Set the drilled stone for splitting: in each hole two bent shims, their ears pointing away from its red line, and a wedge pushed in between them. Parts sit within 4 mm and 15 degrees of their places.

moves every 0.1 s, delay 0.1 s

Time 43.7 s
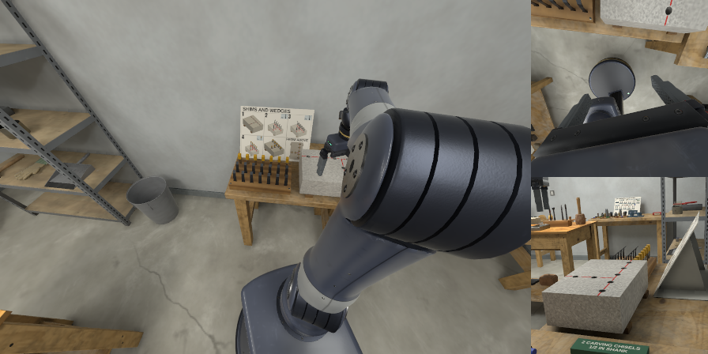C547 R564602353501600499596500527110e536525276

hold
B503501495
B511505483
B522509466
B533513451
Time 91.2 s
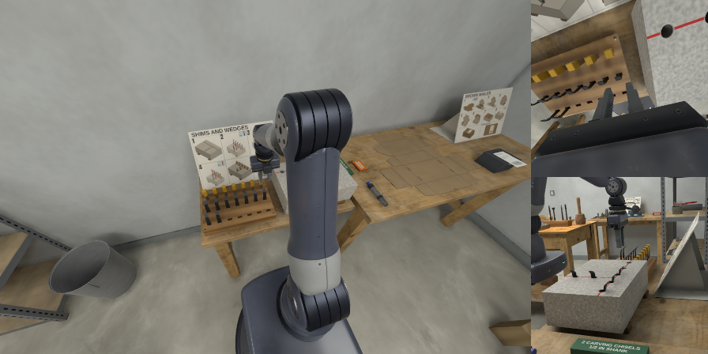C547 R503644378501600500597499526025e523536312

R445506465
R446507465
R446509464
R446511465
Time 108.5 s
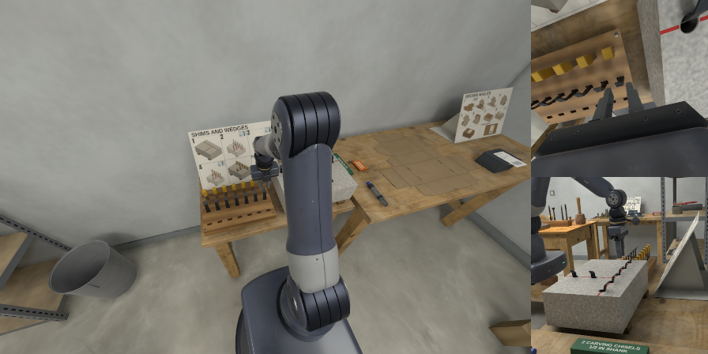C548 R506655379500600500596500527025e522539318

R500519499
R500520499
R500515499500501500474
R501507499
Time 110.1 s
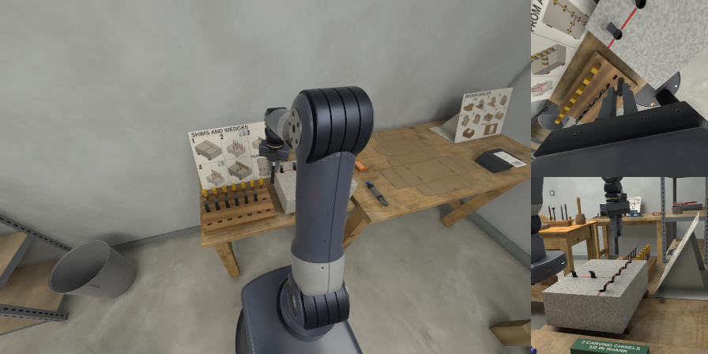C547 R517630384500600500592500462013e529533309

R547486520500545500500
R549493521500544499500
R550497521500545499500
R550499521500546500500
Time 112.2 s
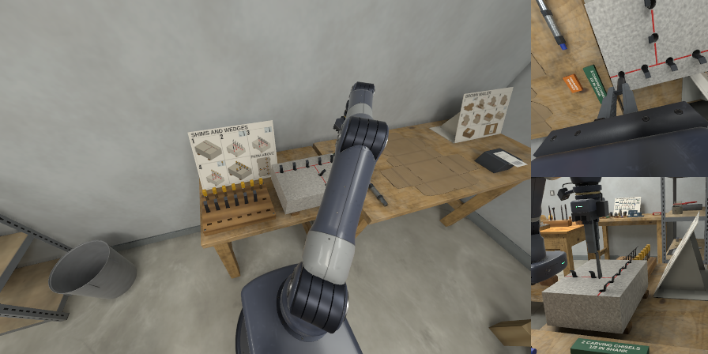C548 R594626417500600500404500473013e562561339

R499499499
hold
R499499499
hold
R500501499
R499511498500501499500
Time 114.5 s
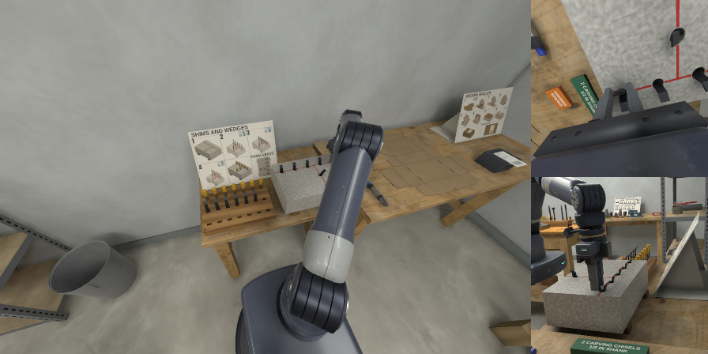C548 R593651416501600500403501474025e562566342

R499484499
R496471498500498501500
R480477490500488501500
R461490483500477500500
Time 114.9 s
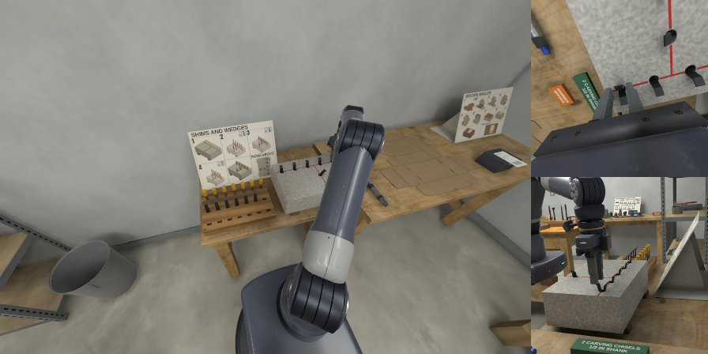C548 R592645416500600500404500473025e562563340

R452497480500466499500
R451499479500458500500
R452500479500456500500
R452501479500455500500
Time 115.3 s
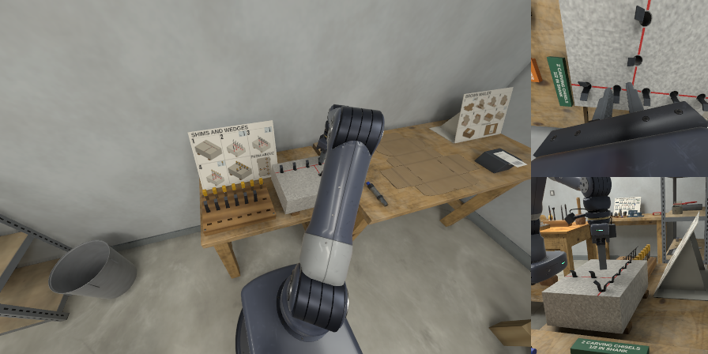C548 R574643409500600500427500431025e552552333

R451501478500454500500
R452501479500455501500
R452502479500455501500
R453503479500455500500
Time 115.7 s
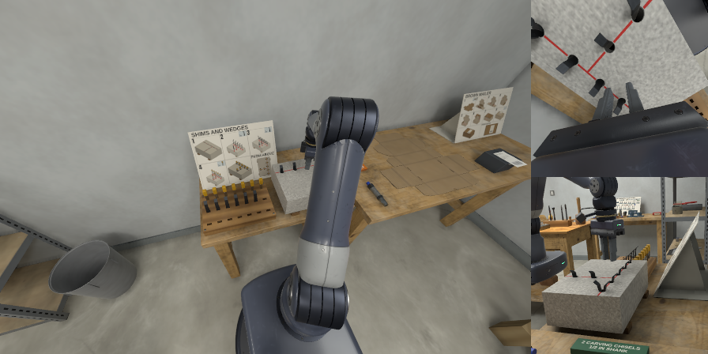C548 R553643400500600500487500401025e542544326

R453503479500455500500
R452503479500454500500
R452504480500454500500
R452505480500455501500
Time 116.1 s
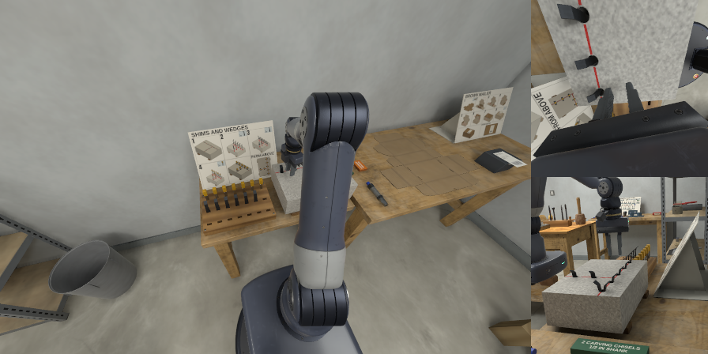C548 R532645391501600500553500415025e533539320

R453506479499455501500
R454507480500455500500
R453510480500455500500
R456512481500456501500
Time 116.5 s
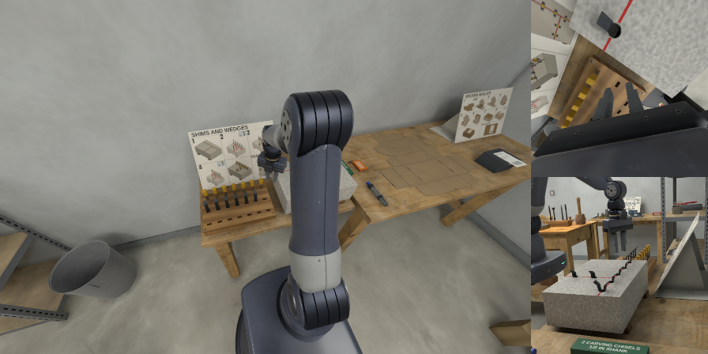C548 R511648382501600500595500468025e525538316

R465515485500463501500
R477515489500473500500
R489510494500485500500
hold
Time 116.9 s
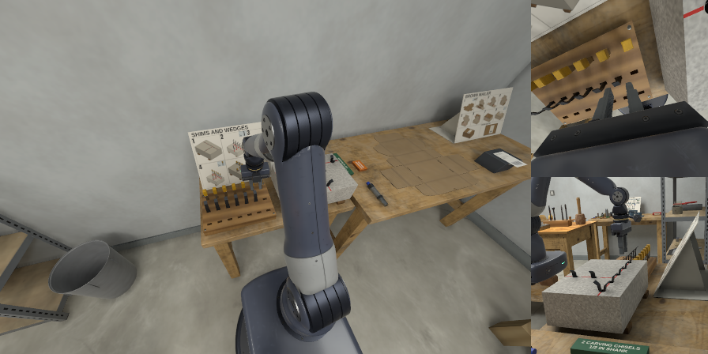C548 R495654376501600500597499523025e518539316

R501500500
hold
hold
hold
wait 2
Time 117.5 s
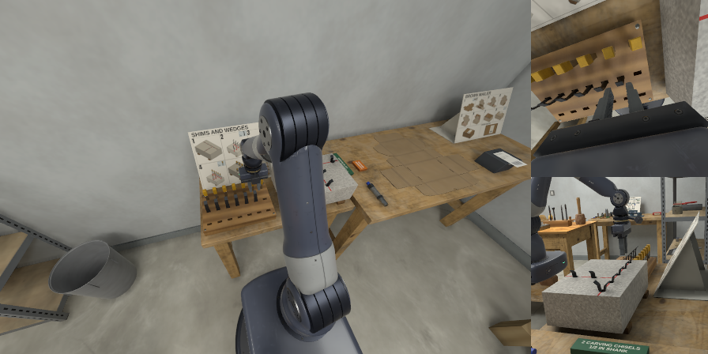C548 R495655376500600500596500526025e517539317

R502500500
hold
hold
hold
R501510499
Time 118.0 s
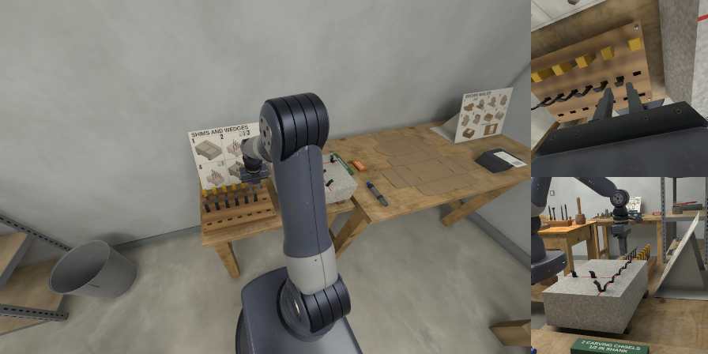C548 R495655376500600500596500526025e517539317

R502520499
R502520500
R501514500500500500474
R500507499
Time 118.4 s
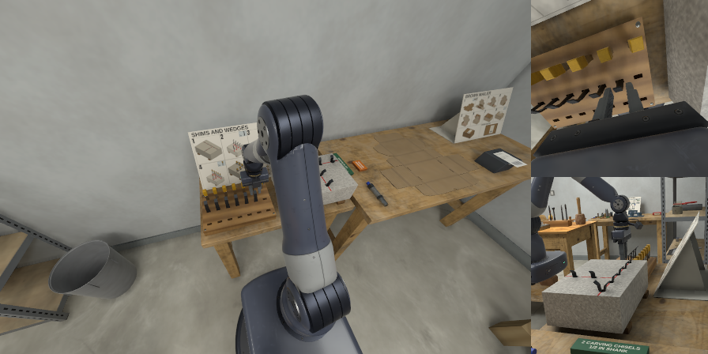C548 R495662376500600500596500526025e516542320

hold
R501500499
R501497500
R501480500
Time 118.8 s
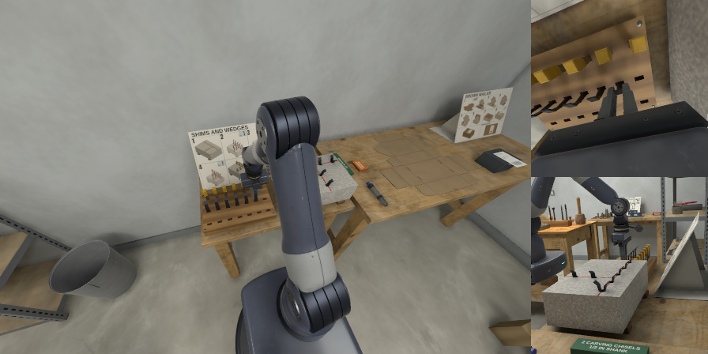C547 R495664376500600500596500526013e516543322

R502460500500502500500
R509450502500513500500
R518452507500526500500
R528458512500538500500
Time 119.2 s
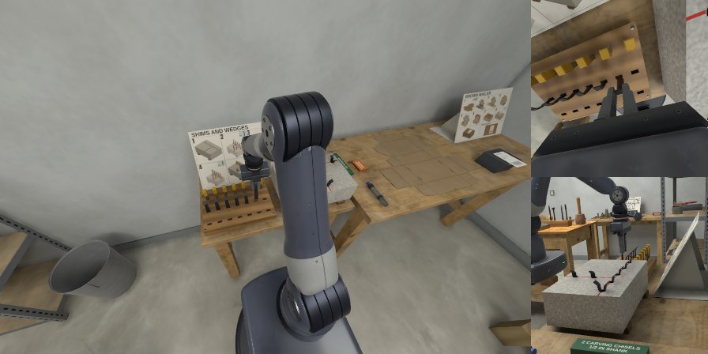C547 R497650376500600500598500518013e519537314

R536464516500547500500
R541472518500549500500
R545477520500550500500
R547481521500551500500
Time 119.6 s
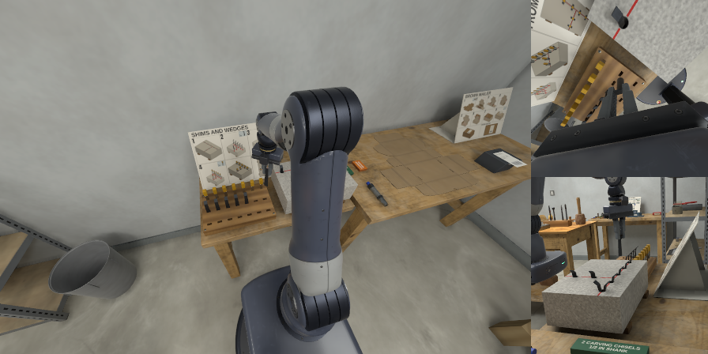C547 R511634383500600500589500455013e527534310

R547485521500551500500
R548488521500551500500
R549491521500551500500
R550493522500551500500
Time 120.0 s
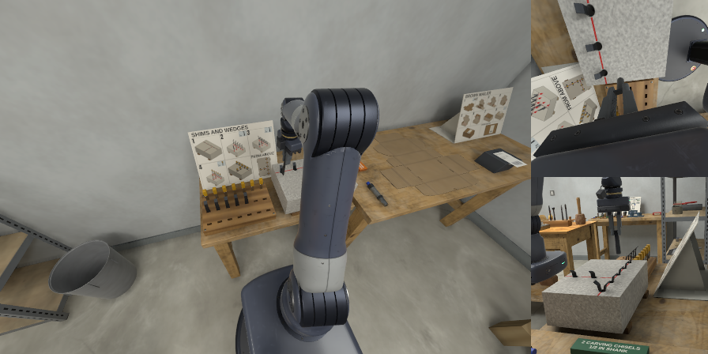C548 R531627392500600500533500405013e534536314

R549496522500550500500
R549498522500550500500
R549499521500551499500
R549499521500551499500
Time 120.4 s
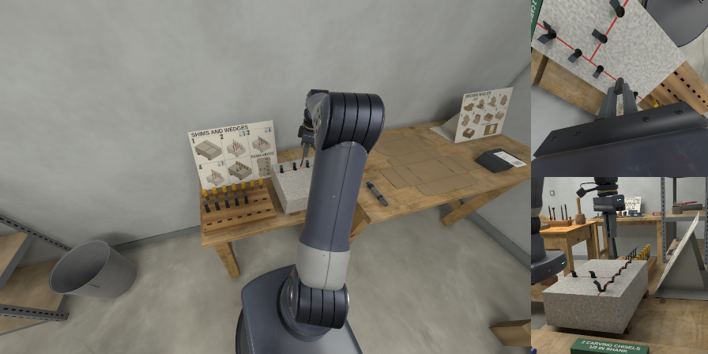C548 R553625402499600500458500409013e542541322

R548500521500549500500
R540500518500541500500
R529501513500531500500
R515500506500517500500
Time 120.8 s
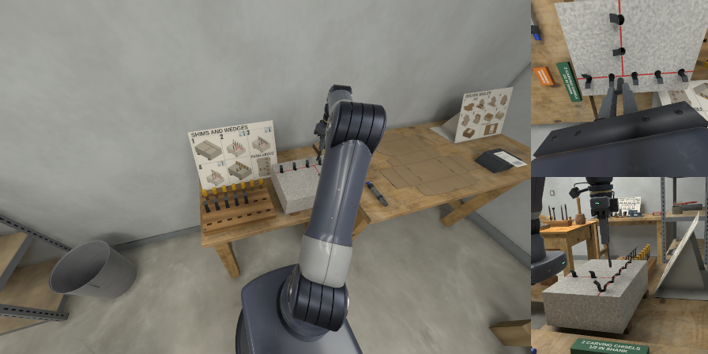C548 R573625411500600500409499458013e551549331

R505500501
R500500499501501499500
hold
hold
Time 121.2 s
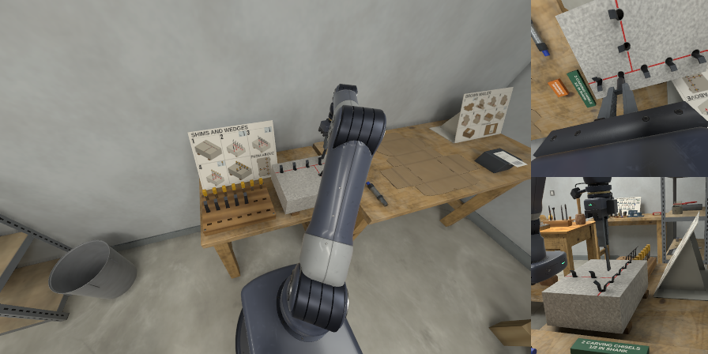C548 R577626413500600500404500473013e553551333

hold
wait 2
R499498499
hold
R499499498
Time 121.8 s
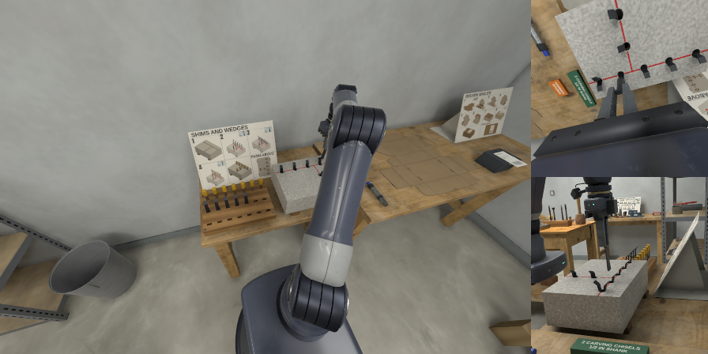C548 R577626413500600500404500473013e553551333

hold
R500499499
hold
R500505499499500501500
R500516499498502501500
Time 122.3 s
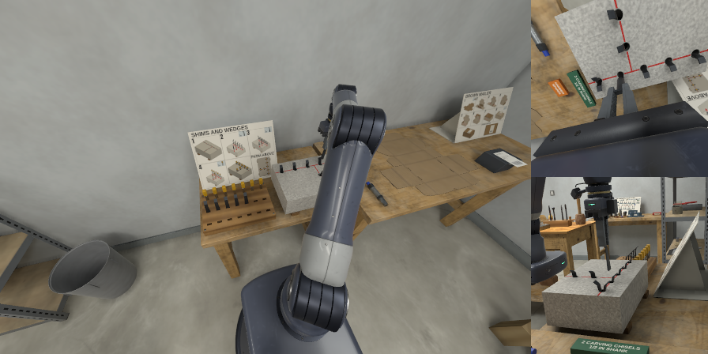C548 R576626412500600500404500473013e552551332

R500523499
R499523499
R499523499
R500529499
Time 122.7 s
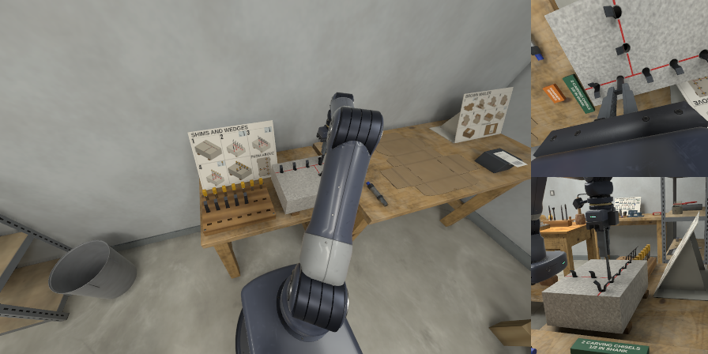C548 R576634412499600498403499475013e553554335

R501531498
R501528498
R500522498
R500513499
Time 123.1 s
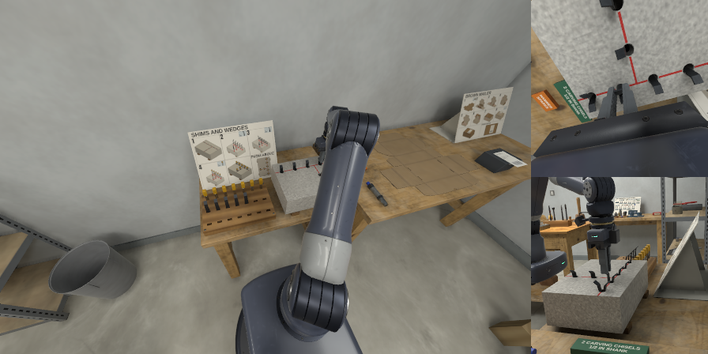C548 R577647412499600498403499475013e554557338

R500505499500501500500
R500501499
hold
hold
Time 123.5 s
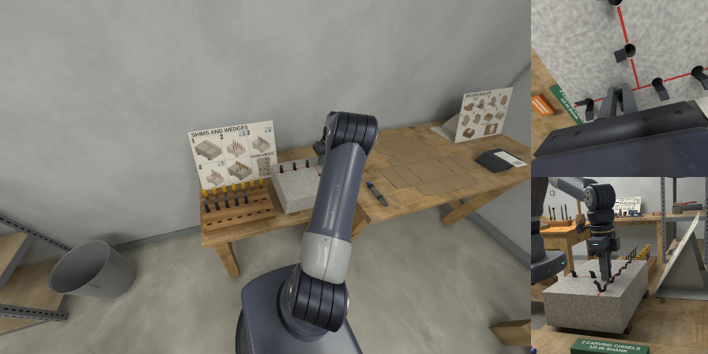C548 R576651412499600498403499476013e554558339

R500499499500500500512
hold
hold
hold
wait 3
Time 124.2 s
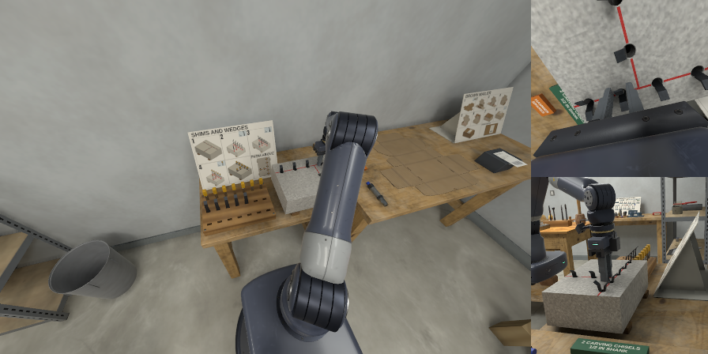C548 R577651412499600498403499476025e554558339

hold
R500491499501500500500
R500476499
R490473495502493499500
R471484487501482499500
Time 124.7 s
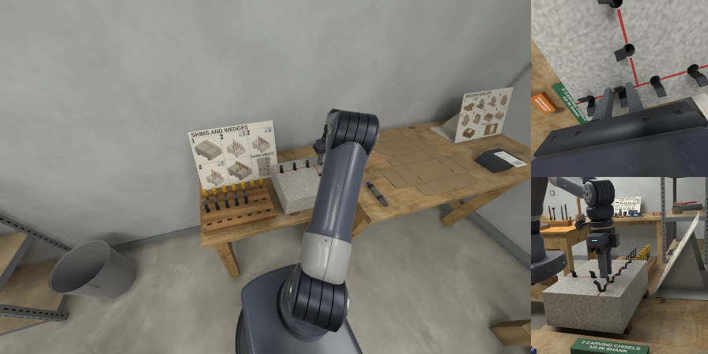C548 R577647412499600499403499476025e554556337

R458495481500471500500
R454499480500462500500
R455500480500457500500
R454500479500454500500
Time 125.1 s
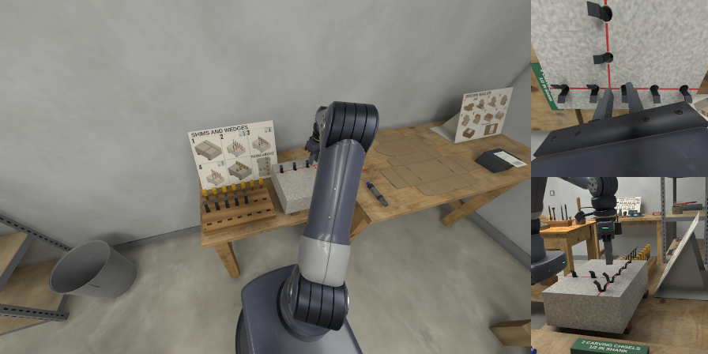C548 R561643406500600500420500439025e546548330

R454501479500454500500
R455501480500455500500
R456502480500455501500
R456502480500454501500
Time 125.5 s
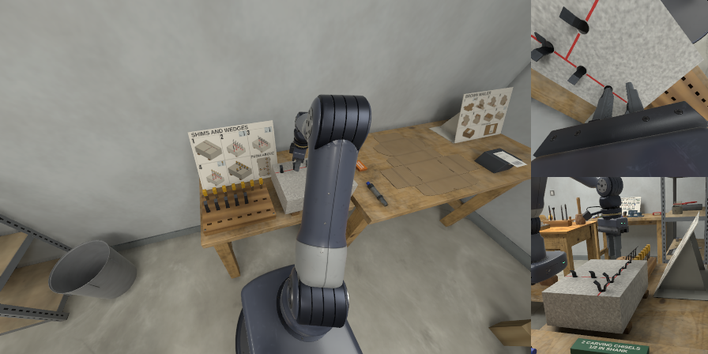C548 R541643397501600500477500403025e537542324

R455502480500454500500
R455503480500455500500
R456504480500455500500
R455505480500454501500
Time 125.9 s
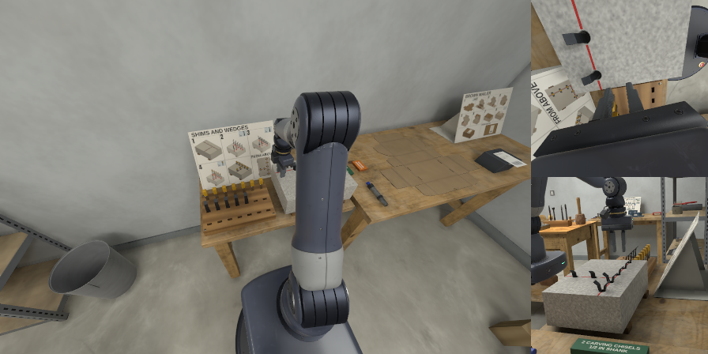C548 R522645389501600500544500410025e529539319

R455506480500454501500
R456507480500455500500
R457508480500455500500
R457511481500455500500
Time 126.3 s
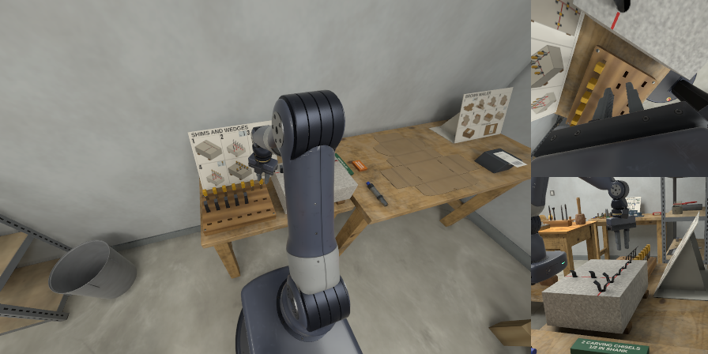C548 R502647380501600500592500460025e521538315

R462514483500459501500
R473515488500467501500
R486512493500479500500
R495506497500491500500
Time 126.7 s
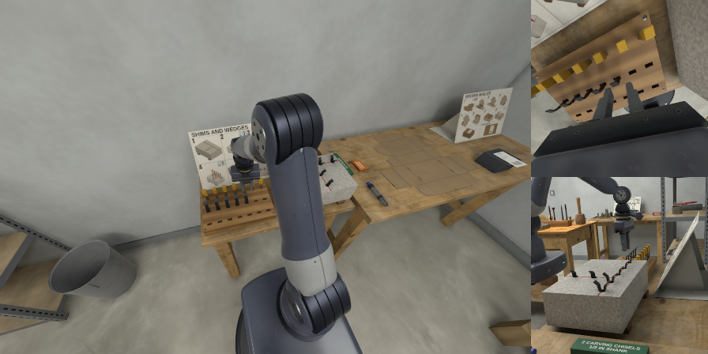C547 R486653373500600500598500518025e514539315

R500501499
hold
hold
hold
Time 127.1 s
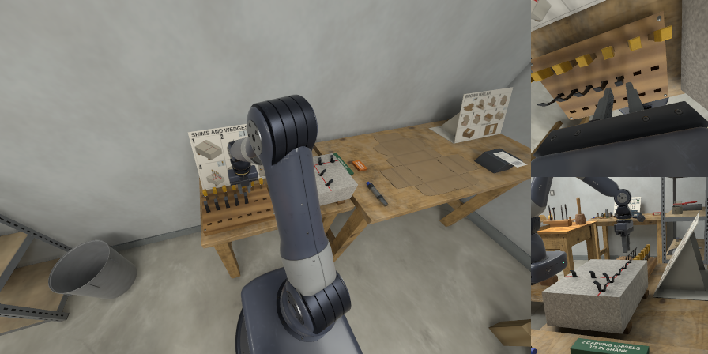C547 R484655373500600500596500526025e513540316

hold
hold
R502500500
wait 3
R500510499
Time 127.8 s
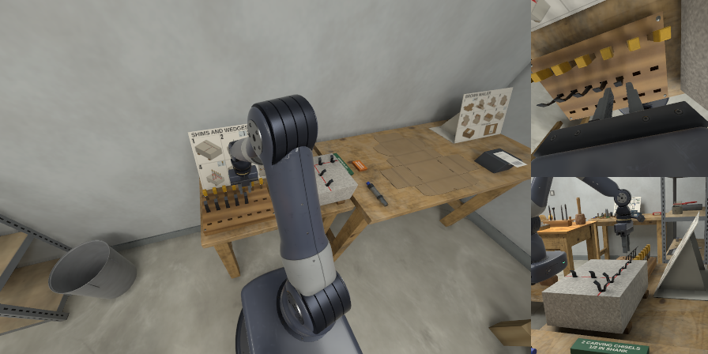C547 R485655373500600500597500526025e513540316

R500520499
R500520500
R501514500500500500474
R501507499
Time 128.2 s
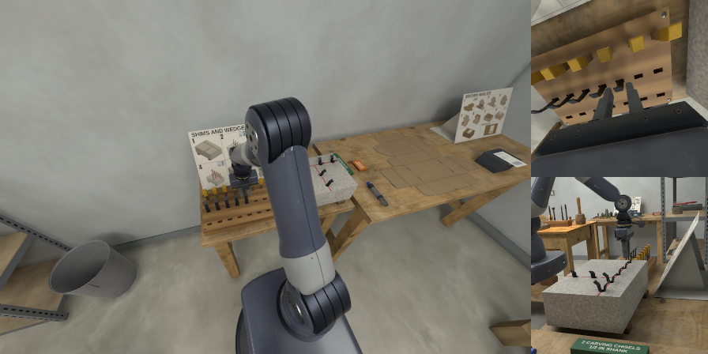C548 R485662373500600500597500526025e511542319

hold
hold
hold
hold
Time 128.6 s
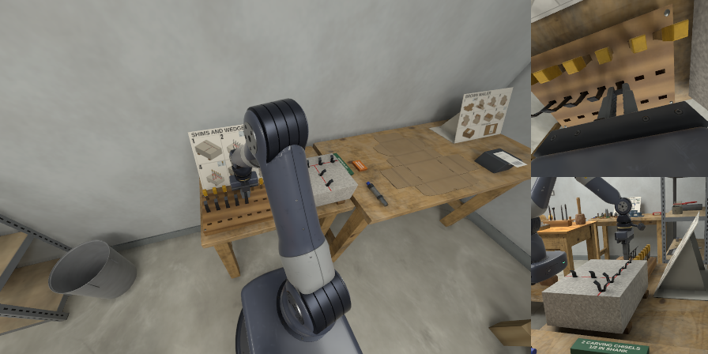C548 R485664373500600500597500526013e510543320

R501496500
R501479500
R503460500500499500500
R513450500500493500500
R526451501500485500500
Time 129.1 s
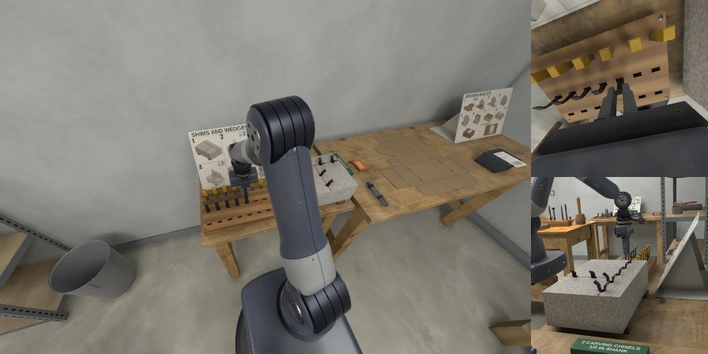C548 R485655373500600500596500527013e513540316

R540457502500478500500
R549467503500473500500
R554475504500471500500
R557479504500471499500
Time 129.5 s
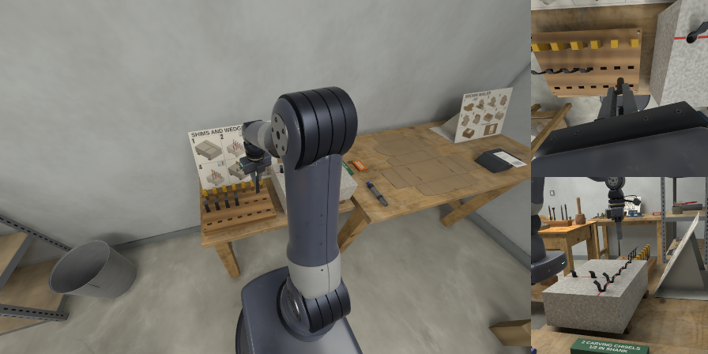C547 R500637374500600500584500555013e523533306

R559483505500471499500
R559486505500471499500
R560489505500471499500
R561491505501470499500
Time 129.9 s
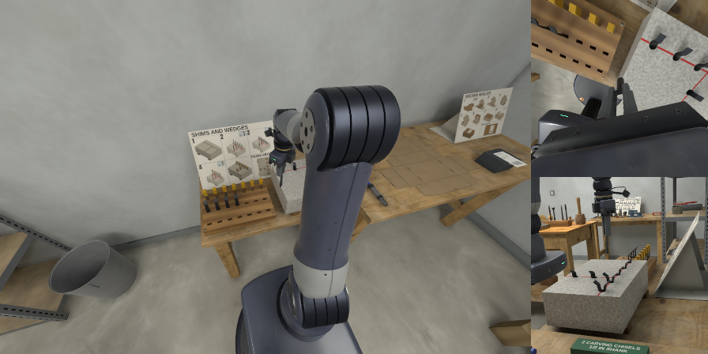C547 R525629376500600500553500585013e532530302

R560493505501471500500
R560495505500471499500
R560497505500471499500
R559499505500471499500
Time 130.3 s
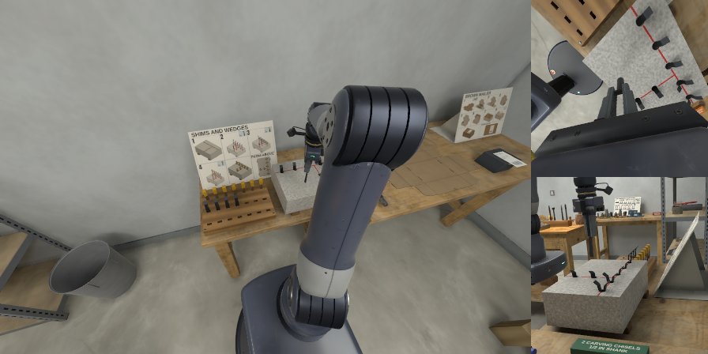C547 R551625378499600500511500599013e540531302

R550500504501475499500
R536502502501482499500
R520502501500490499500
hold
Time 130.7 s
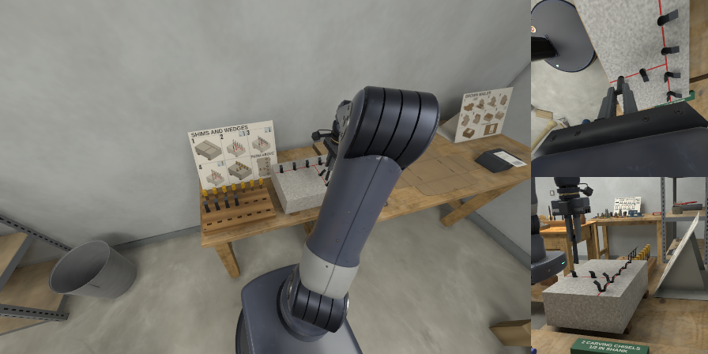C547 R572625380500600500475500597013e547533306

hold
hold
hold
hold
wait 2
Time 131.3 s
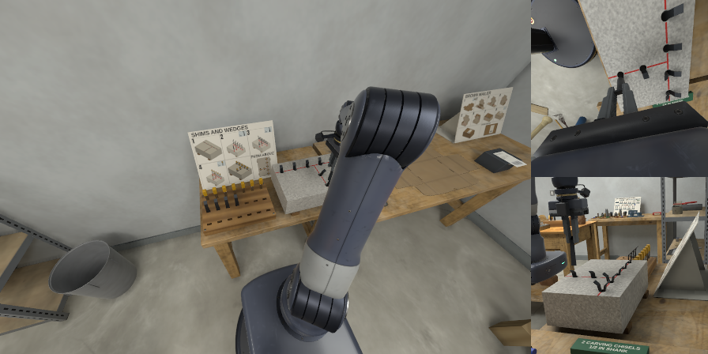C547 R574626380500600500473500596013e547533307

R499500499
hold
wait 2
R500511500501501501500
R500522500501502501500
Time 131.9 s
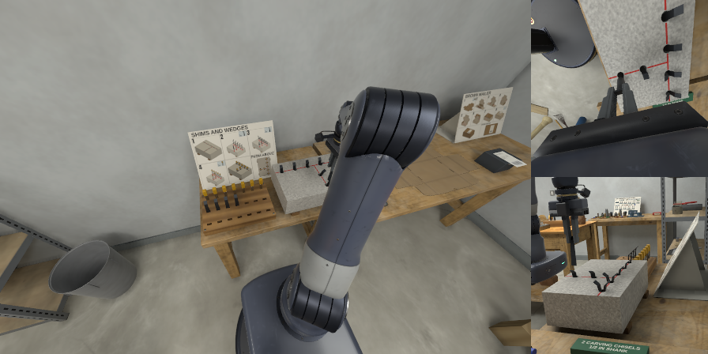C547 R574626380500600500473500596013e547533307

R500524500
R500522500500501500500
R499525499
R499531499
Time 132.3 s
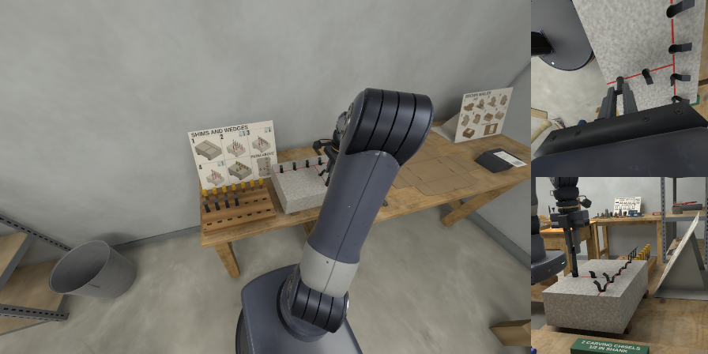C547 R574636380499600500475499597013e549535311

R499530499
R500527499
R500518499
R500509500
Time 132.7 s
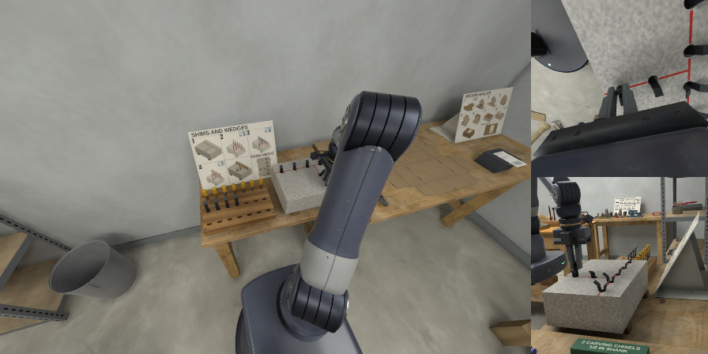C548 R573649380499600500475500597013e551539316

R500503500
hold
R500500499
hold
R500500499500500500512
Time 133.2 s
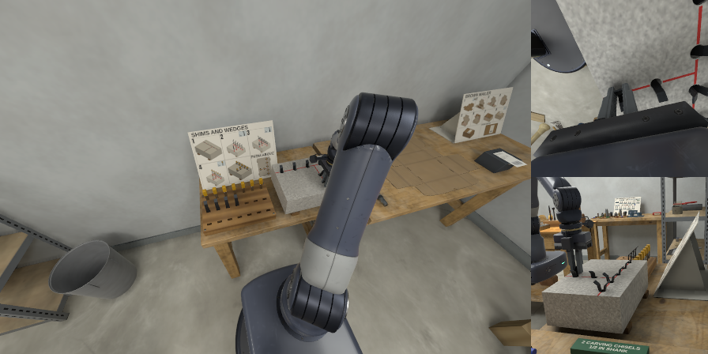C547 R573651380499600500475499597013e551539318

hold
hold
hold
R500497500
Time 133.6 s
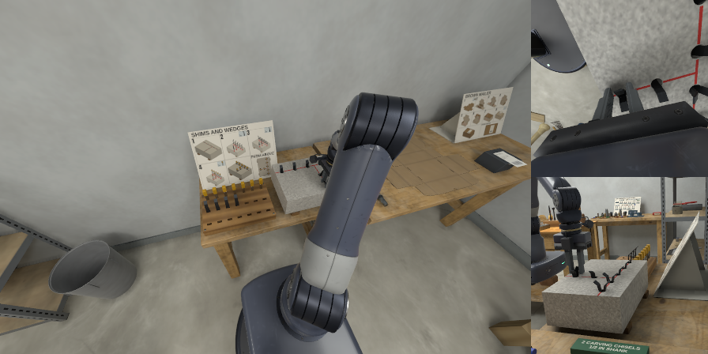C548 R573651380499600500475500597025e551539318

R500484500
R496472499500501499500
R474478496500507499500
R450491494499514500500
